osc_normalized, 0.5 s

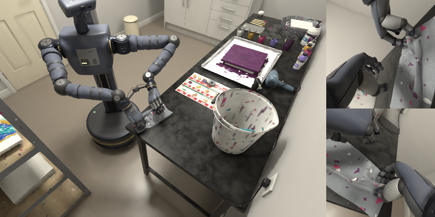R 513 295 18, -3 9 -100, 74 67 4, 21, tips 15 29 125, 24 65 126, 7 65 125, -10 40 65, -21 39 59. L 466 417 69, 47 46 -75, -88 28 -37, 36, tips 15 -21 124, 21 -72 125, 4 -72 125, -12 -73 122, -27 -75 109. Camera 1177 351 898, -66 8 -75, 12 99 0

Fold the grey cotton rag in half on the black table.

[-0.010, -0.013, -0.006, 0.026, -0.007, 0.000, 0.07, -0.001, -0.067, 0.000, 0.000, 0.068, -0.006, -0.002, 0.068, -0.001, 0.000, 0.000, 0.000, 0.000, 0.000, 0.000, 0.000, 0.000, 0.000, 0.000, 0.000, 0.000, 0.24, 0.000, 0.000, 0.000, 0.000, 0.000, 0.000, 0.000, 0.000, 0.000, 0.000, 0.000, 0.000, 0.000, 0.000, 0.000]
